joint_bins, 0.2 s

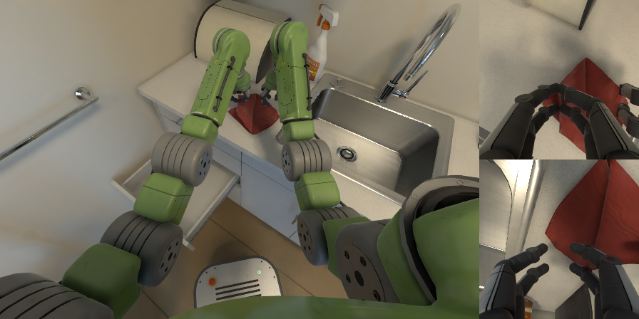R joints 3 25 54 46 119 144 47, 656 -248 975, 23 -8 -97, 33 94 0, 33, tips 18 -25 146, 18 25 147, -18 25 147, -18 -25 147. L joints -28 45 44 22 29 -105 131, 699 -114 984, 39 -13 -91, -33 -94 0, 0, tips 18 3 147, 18 -5 148, -18 -6 147, -18 9 147. Torso joints 638. Camera 104 -14 1471, 53 -9 -84, -17 -98 0

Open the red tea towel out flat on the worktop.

127 126 116 136 137 116 138 69 128 128 128 128 128 128 128 128 128 128 128 128 128 128 128 128 128 128 128 1 128 128 128 128 128 128 128 128 128 128 128 128 128
